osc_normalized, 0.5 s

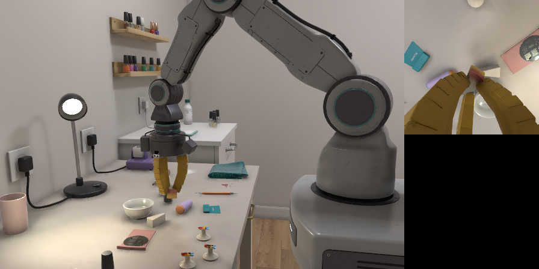R 465 -127 80, 0 0 -100, 33 94 0, 12. Camera 190 686 370, 22 -96 -17, -97 -22 -2

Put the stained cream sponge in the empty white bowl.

[0.540, -0.056, -0.075, 0.000, 0.000, 0.000, 0.80]
